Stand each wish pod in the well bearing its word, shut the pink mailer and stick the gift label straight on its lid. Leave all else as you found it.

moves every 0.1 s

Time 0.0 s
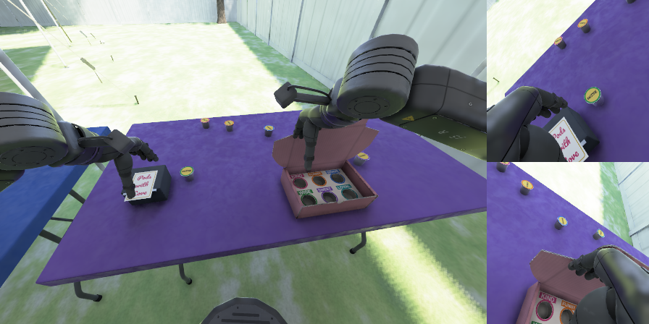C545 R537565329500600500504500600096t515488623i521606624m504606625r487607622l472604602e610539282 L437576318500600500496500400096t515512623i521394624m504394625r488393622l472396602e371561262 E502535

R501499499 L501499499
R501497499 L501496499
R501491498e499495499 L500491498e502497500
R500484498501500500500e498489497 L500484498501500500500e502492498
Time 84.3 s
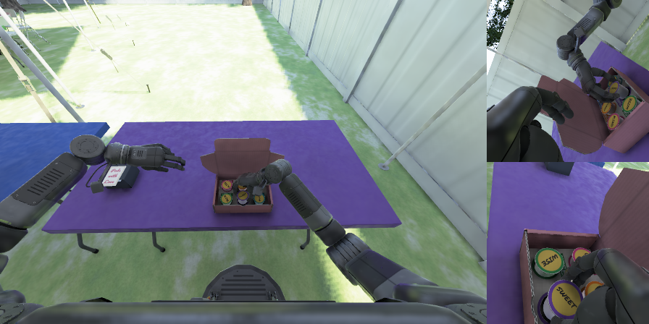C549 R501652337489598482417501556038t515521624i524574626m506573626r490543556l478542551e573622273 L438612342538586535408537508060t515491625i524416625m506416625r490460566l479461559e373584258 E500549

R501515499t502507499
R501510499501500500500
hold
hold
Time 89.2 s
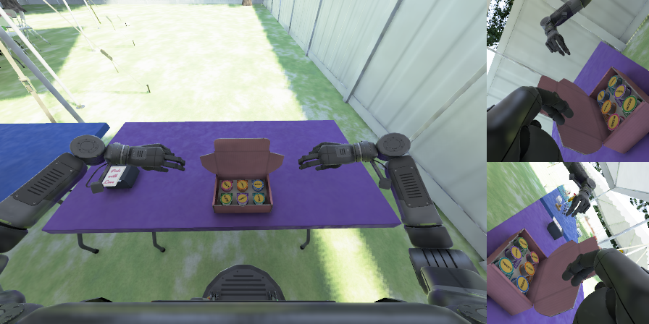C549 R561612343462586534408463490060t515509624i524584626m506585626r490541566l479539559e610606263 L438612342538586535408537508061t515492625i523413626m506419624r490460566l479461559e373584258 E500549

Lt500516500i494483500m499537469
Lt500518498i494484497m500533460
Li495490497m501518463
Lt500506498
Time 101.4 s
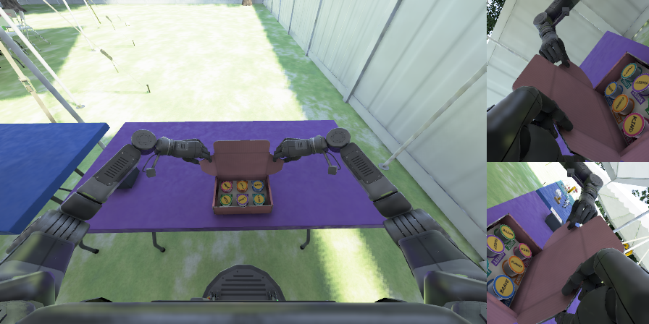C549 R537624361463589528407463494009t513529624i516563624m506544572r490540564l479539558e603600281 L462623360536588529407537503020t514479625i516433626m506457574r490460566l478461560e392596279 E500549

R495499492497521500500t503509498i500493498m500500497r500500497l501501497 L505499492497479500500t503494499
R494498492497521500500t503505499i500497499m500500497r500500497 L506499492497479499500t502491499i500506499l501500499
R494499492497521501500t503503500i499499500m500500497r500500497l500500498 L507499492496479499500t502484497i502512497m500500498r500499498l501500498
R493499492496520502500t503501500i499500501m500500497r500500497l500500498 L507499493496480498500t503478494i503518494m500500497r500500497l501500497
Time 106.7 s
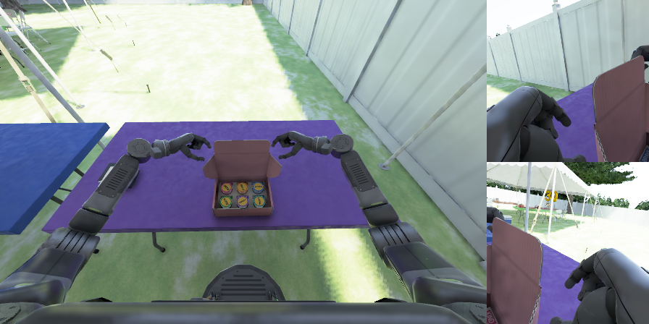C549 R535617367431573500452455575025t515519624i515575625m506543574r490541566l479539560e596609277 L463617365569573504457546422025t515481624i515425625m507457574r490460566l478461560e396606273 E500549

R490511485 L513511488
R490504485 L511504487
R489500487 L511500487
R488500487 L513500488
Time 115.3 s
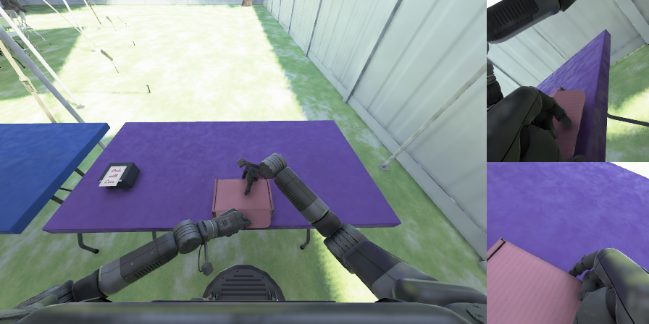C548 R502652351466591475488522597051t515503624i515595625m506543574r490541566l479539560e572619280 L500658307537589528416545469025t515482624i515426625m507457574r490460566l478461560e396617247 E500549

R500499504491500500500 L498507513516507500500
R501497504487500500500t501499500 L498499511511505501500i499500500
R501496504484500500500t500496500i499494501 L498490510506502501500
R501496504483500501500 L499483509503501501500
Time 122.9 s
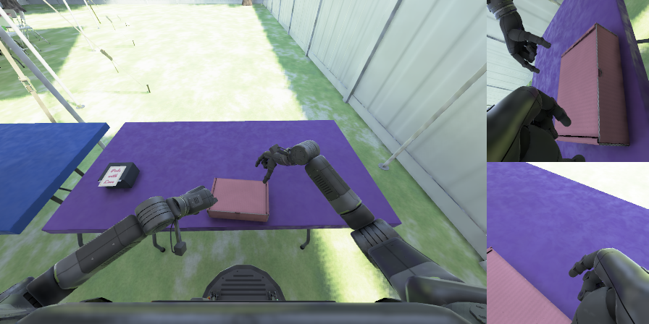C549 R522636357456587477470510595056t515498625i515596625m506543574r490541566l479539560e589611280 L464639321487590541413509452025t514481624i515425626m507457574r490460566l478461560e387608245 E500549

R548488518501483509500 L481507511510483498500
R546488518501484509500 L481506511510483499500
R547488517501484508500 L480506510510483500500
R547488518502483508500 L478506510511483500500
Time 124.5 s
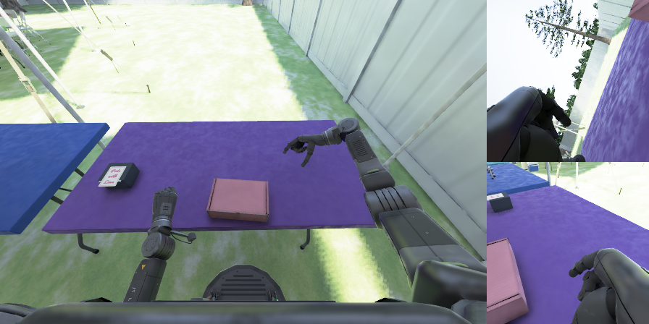C549 R555628369452578461434497575056t515498625i515596625m506543574r490541566l479539560e592594295 L421647334449557564474560425025t514481624i515425626m507457574r490460566l478461560e436627207 E500549

L476503501509494496500e508502504
L470503501510493494500e465497504
L460501502513493491500e435492506
L455501502515494488500e438489509
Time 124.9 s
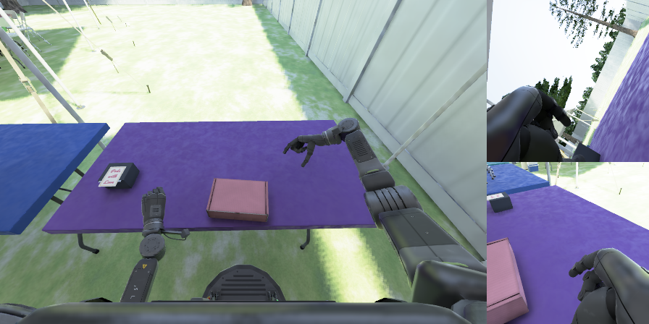C549 R555628369452578461434497575056t515498625i515596625m506543574r490541566l479539560e592594295 L409649335447553566486572432025t514481624i515425626m507457574r490460566l478461560e427627209 E500549

L454501501515495487500
L453501501513496485500
L452501501512497484500
L450501501511498483500
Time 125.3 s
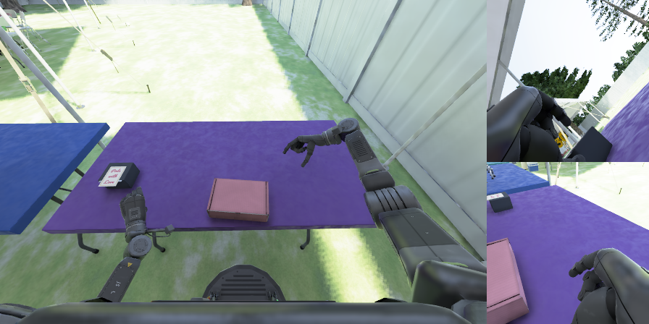C549 R555628369452578461434497575056t515498625i515596625m506543574r490541566l479539560e592594295 L391650335453550573505584446025t514481624i515425626m507457574r490460566l478461560e410622212 E500549

L447501501510498482500
L444501501508498483500
L444502501507498486500
L461501500504499491500
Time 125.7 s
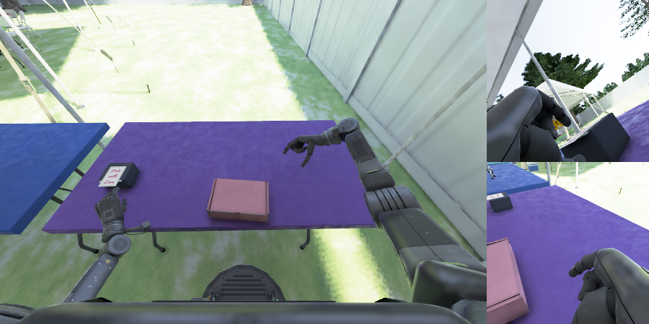C549 R556628369452578461434497575056t515498625i515596625m506543574r490541566l479539560e593594295 L370650336463550578525587456025t515481624i515425626m507457574r490460566l478461560e398616217 E500549

L482500500
hold
hold
hold
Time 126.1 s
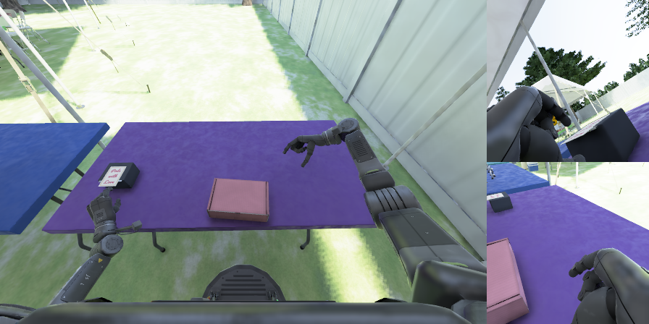C549 R555628369452578461434497575056t515498625i515596625m506543574r490541566l479539560e593594295 L365651336464550579528586458025t514481624i515425626m507457574r490460566l478461560e395614218 E500549

hold
hold
R500499499
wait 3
B499502498
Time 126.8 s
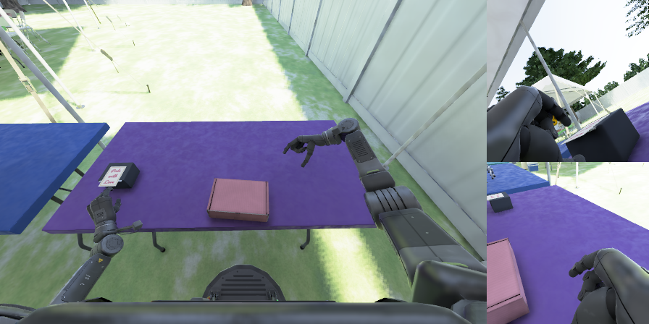C549 R555628369452578461434497575056t515498625i515596625m506543574r490541566l479539560e593594295 L365651336464550579528586458025t514481624i515425626m507457574r490460566l478461560e395614218 E500549

B493510492
B485522482
R497497497500500500500 B477535472
B472543466
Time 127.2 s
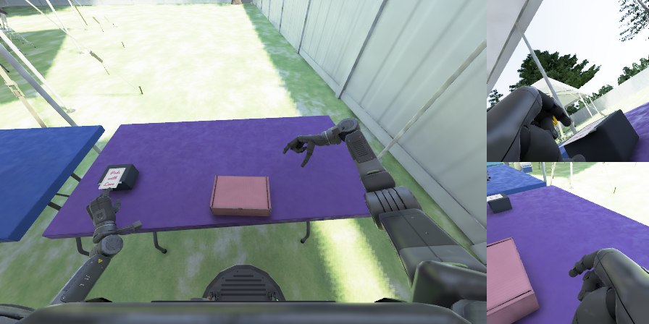C549 R554628368452578460434497575056t515498625i515596625m506543574r490541566l479539560e592594297 L364650335464550579528586457025t514481624i515425626m507457574r490460566l478461560e396614217 E500549

B468549462
B469548462
B472543465
B478534472
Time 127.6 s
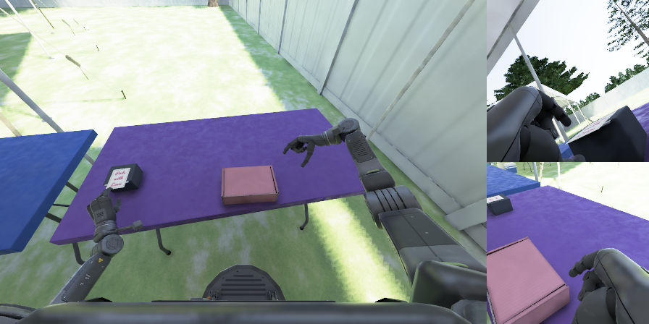C548 R556627369452578461434497575056t515498625i515596625m506543574r490541566l479539560e595594299 L366651337465550579528586458025t514481624i515425626m507457574r490460566l478461560e399614220 E500549

B485523481
hold
hold
hold
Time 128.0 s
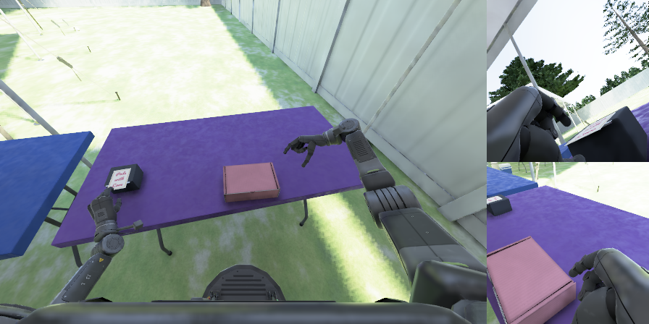C549 R556628369452578460434497575056t515498625i515596625m506543574r490541566l479539560e593593296 L366650337464550579528586458025t514481624i515425626m507457574r490460566l478461560e396614219 E500549

hold
hold
hold
hold
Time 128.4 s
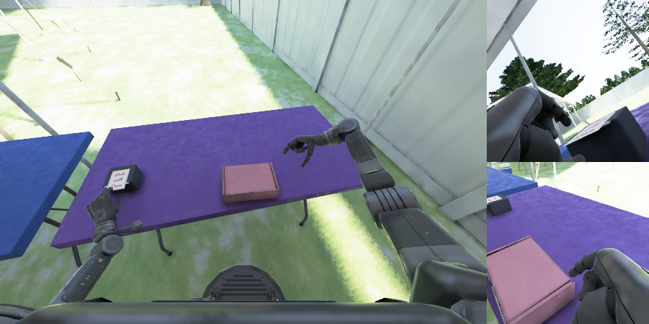C549 R555628369452578460434497575056t515498625i515596625m506543574r490541566l479539560e593594295 L365651336464551579528586457025t514481624i515425626m507457574r490460566l478461560e395614218 E500549

hold
hold
Rt500501499i500496500 L502498499t501498501i500503500
Rt500507499i500490500 L503497498t501496501i500505500
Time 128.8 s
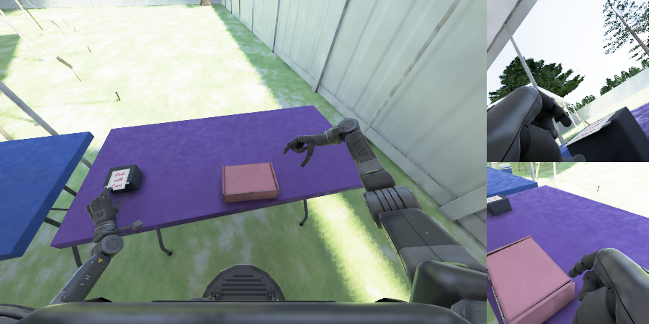C549 R555628369452578460434497575054t515499624i515593625m506543574r490541566l479539560e593594295 L365650336464550579528586457023t515480625i515426626m507457574r490460566l478461560e395614218 E500549

Rt500511500i500487500 Li500506500
Rt500513500i500487500 Lt500498500i500502500
Rt500513500i500487500 Lt500493499i500507499m500500499r500499499l501500499
Rt500511500i500488500 Lt500497500i500502500m499500500r500499500l501500500
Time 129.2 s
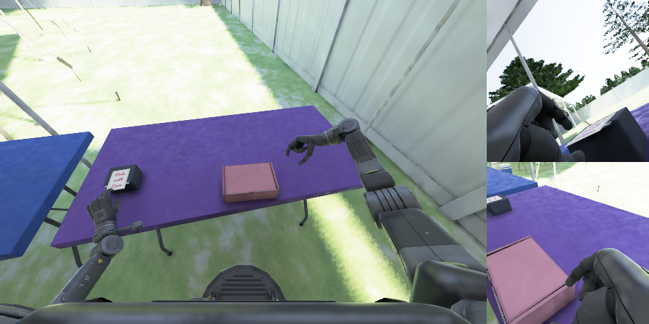C549 R555628369452578460434497575030t515515624i515576625m506543574r490541566l479539560e593594295 L366650336464551579528586457014t515474624i515433625m507457573r490460566l479461559e396614218 E500549

Rt500510500i500495500 Lt500495499i500504499l500500499
Rt500508500i500495500 Lt500501500i500498500r500500501l500501500
Rt501500500i500496500l500500499
Rt501503499i501490499m500500497r500500497l500500497 L501498500
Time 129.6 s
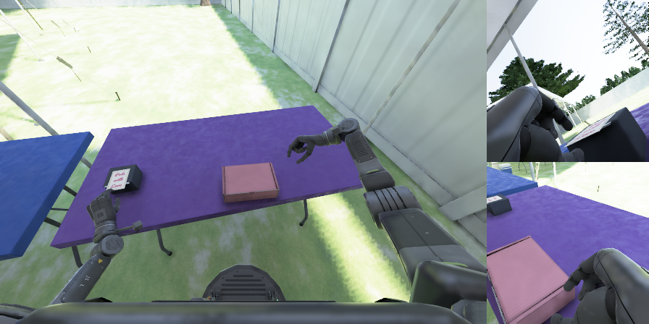C549 R555628369452578460434497575020t515522624i515569625m506543574r491541566l479539559e593594295 L366650336464551579528586457014t515474624i516432625m506457574r490460566l479461559e396614218 E500549

Rt500502500i500499500m500500501r500499500l500499500
Rt500504500i500498500m500500501l500500501
Rt499500501i499504501 L500499499
Rt499500500
hold
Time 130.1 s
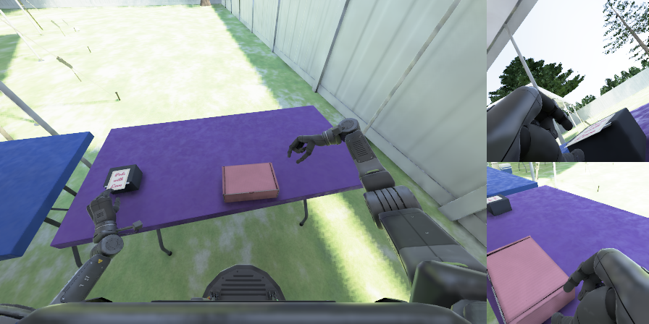C549 R555628369452578460434497575017t515524624i515569626m506543574r491540566l479539560e593594295 L366650336464551579528586458015t515474624i516432625m506457574r490460566l479461560e396614217 E500549

L497500507
L491503521
L487505529
L488505526
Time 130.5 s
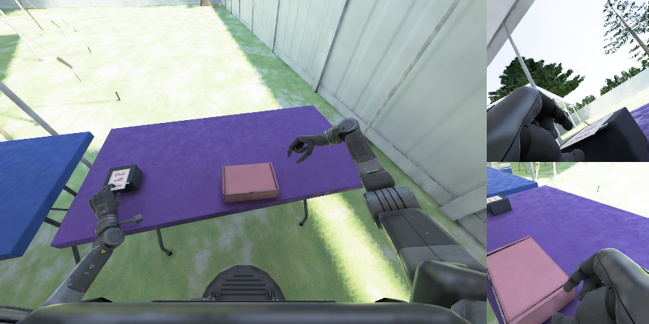C549 R555628369452578460434497575017t515524624i515570626m506543574r491540566l479539560e593594295 L362652344464550579528586458015t515474624i516432625m506457574r490460566l479461559e395615225 E500549

L493503516
hold
hold
hold
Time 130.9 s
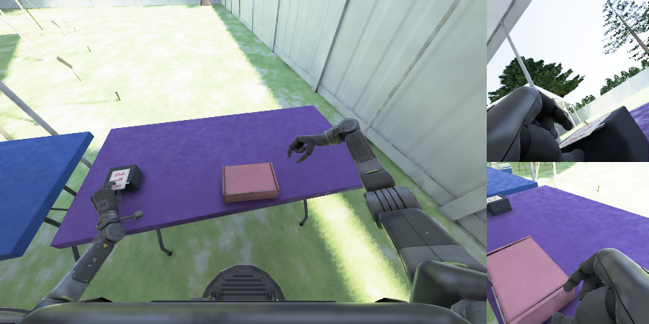C549 R555628369452578460434497575017t515524624i515570626m506543574r491540566l479539560e593594295 L361652346464550579528586457015t515474624i516432625m506457574r490460566l479461559e394615229 E500549

hold
L500499500t500497500i500502500
Lt500495500i500504500
Lt500495500
Lt500495500i500504500
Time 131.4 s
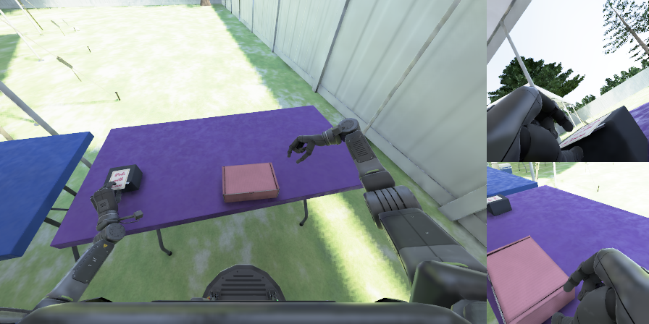C549 R555628369452578460434497575017t515524624i515570626m506543574r491540566l479539560e593594295 L361652346464551579528586457009t515470624i516435625m506457574r490460566l479461560e394615229 E500549

Lt500496500i500504500
Lt500496500i500504500
Lt500496500i500505500
Lt500496500i500505500
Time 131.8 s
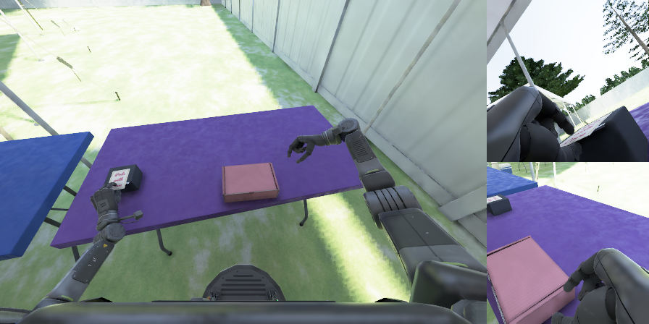C549 R555628369452578460434497575017t515524624i515570626m506543574r491540566l479539560e593594295 L361652347464551579528586457003t515466624i516438625m506457574r490460566l479461559e394615229 E500549

Lt499496500i500505500
Lt499495500i500505500
Lt500495500i501505500
Lt500495500i501505500
